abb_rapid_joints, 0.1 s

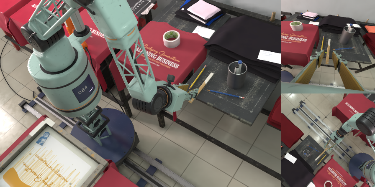R joints 3 47 126 81 49 10, 639 221 89, 0 75 -66, 100 -1 0, 40. Torso joints 233. Base. Camera 1091 -427 1127, -48 39 -79, 78 61 -17
MoveAbsJ [3.1,46.7,126.0,80.8,49.3,9.8], vmax, fine, tool0;
g_MoveTo 39.8;
Set_torso [233.1];
Set_base [0.0,0.0,0.0];

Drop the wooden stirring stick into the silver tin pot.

MoveAbsJ [2.4,47.8,125.7,82.2,49.0,8.8], vmax, fine, tool0;
